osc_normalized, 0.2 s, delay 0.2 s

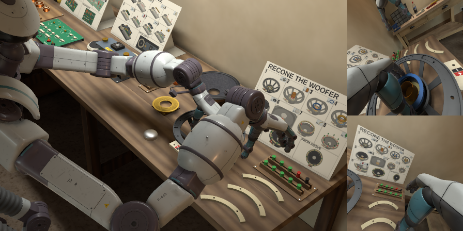R 847 -351 229, 0 1 -100, 100 4 0, 119, tips 21 -14 152, 30 130 154, 6 130 155. L 776 -70 84, 1 0 -100, -63 77 -1, 111, tips 21 7 153, 30 -124 155, 6 -125 155. Base. Camera 215 -1285 1172, 26 75 -60, 95 -30 3

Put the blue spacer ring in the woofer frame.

[0.000, 0.000, 0.000, 0.000, 0.000, 0.000, -1.00, 0.000, 0.000, 0.000, 0.000, 0.000, 0.000, 0.000, 0.000, 0.000, 0.000, -0.001, -0.033, 0.000, 0.000, 0.000, -0.62, 0.000, 0.000, 0.000, 0.000, 0.000, 0.000, 0.000, 0.000, 0.000, 0.000, 0.000, 0.000]
